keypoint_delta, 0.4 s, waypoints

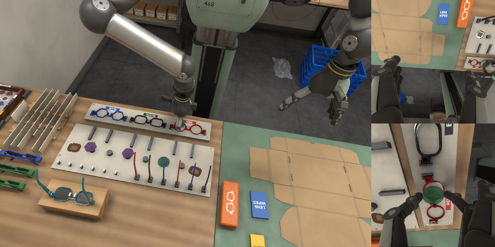R 36 774 604, 0 100 -1, 17 1 98, 42, tips 0 -31 145, 23 91 138, 0 29 147, -23 91 138. L 401 488 448, 0 100 0, -99 0 16, 126, tips 0 76 145, 23 -74 147, 0 -74 147, -23 -74 147. Base. Camera 815, 6 79 61, 100 -8 0

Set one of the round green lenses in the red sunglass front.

R500503501504500515499499486t500504499i500500500m500494498r500500500 L499500500 B500500500
